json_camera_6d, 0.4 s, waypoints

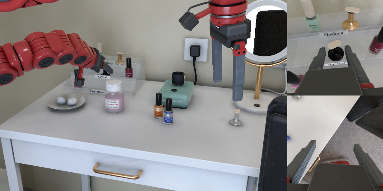R 172 -22 705, 11 87 48, 24 44 -86, 80. L -142 -90 1217, 25 19 95, 95 12 -27, 40. Camera 446, 0 -92 -38
{"right": {"position": [0.172, -0.022, 0.705], "rotation": [0.965, -0.208, 0.159, 0.238, 0.443, -0.864], "gripper": 0.080}, "left": {"position": [-0.142, -0.090, 1.217], "rotation": [0.162, -0.975, 0.152, 0.955, 0.116, -0.275], "gripper": 0.040}}

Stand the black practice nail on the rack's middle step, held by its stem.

{"right": {"position": [0.172, -0.022, 0.705], "rotation": [0.965, -0.208, 0.159, 0.238, 0.444, -0.864], "gripper": 0.080}, "left": {"position": [-0.154, -0.117, 1.165], "rotation": [0.162, -0.975, 0.152, 0.954, 0.116, -0.275], "gripper": 0.040}}
